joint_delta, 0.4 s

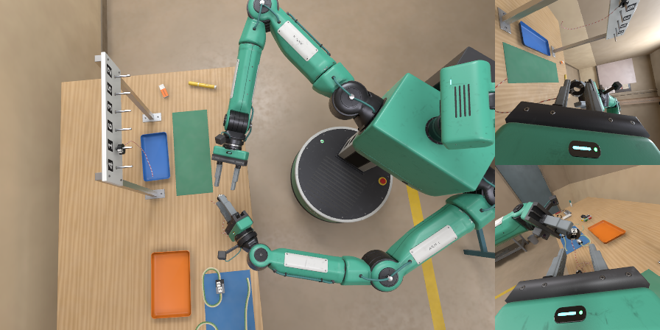R joints 76 106 -86 131 -108 3 24, 507 -426 248, 89 39 -23, 36 -92 -17, 46. L joints 81 -16 -80 49 149 -48 167, 560 -400 267, -33 -93 -17, -47 1 88, 29. Torso joints 581. Camera 568 -289 1261, -15 -11 -98, -58 82 0

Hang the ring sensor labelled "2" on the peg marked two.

R623467405493395546598500 L500500500500500500500490
